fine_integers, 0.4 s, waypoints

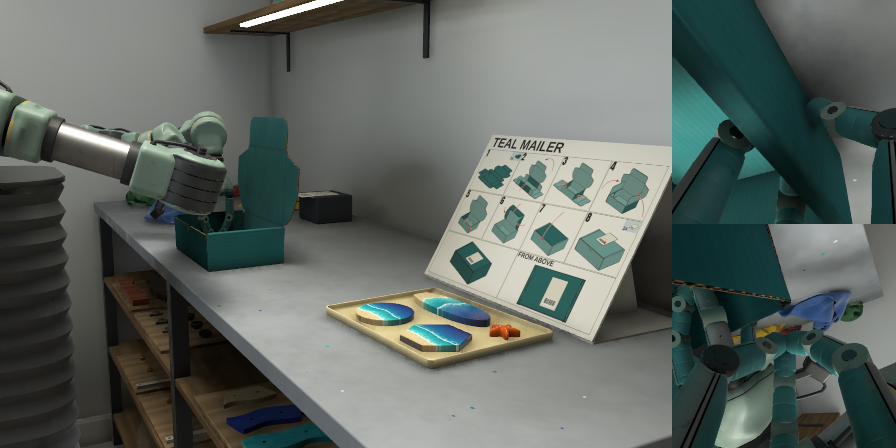R 476 138 110, 31 77 -56, -43 64 63, 0, tips 0 -6 147, 8 4 147, -6 4 148. L 551 125 27, 0 -14 -99, 0 99 -14, 14, tips 0 27 144, 4 8 145, -5 7 146. Base. Camera 83 -1383 330, 45 88 -18, 89 -46 0
47616,13800,11010,-3759,23847,10924,0,0,-582,14708,760,441,14685,-624,441,14804,55086,12468,2718,56,31318,-2241,1393,0,2740,14391,415,751,14527,-498,738,14585,0,0,0

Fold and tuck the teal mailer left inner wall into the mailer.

47567,14827,8614,-3763,23843,10914,0,0,-203,14439,322,144,14477,11,81,14411,55077,12484,2671,53,31321,-2228,3841,0,1148,13705,-3028,1738,11644,3036,1740,11675,0,4,1
